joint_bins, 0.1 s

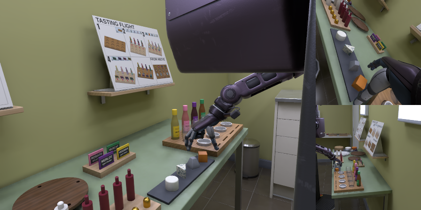R joints 39 68 -77 105 81 -27 -28, 392 -224 906, 0 1 -100, 57 82 1, 81, tips 13 -8 104, 19 86 105, 5 87 106, -8 34 56, -18 33 50. Torso joints 813. Base. Camera -114 217 1178, 87 -47 -18, -48 -87 -4

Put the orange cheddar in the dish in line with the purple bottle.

126 126 128 125 124 130 131 195 128 129 128 128 126 128 128 127 128 128 128 128 128 128 128 128 128 128 128
